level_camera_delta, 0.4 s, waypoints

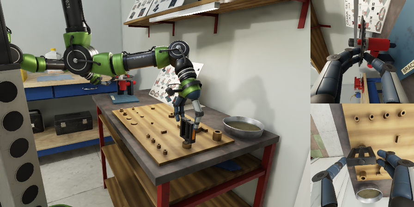R 115 259 624, 1 100 0, -46 0 89, 70, tips 0 -44 145, 12 43 146, -12 42 146. L -285 218 1275, 81 9 58, -7 100 -5, 4, tips 0 10 145, 12 -11 146, -12 -11 146. Base. Camera 1223, 0 30 95, 100 -1 0

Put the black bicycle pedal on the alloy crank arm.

R500500500500500500479t500502500i500492500m500497501 L500500500500500500496t500489496i500507497m500509496 B500500500
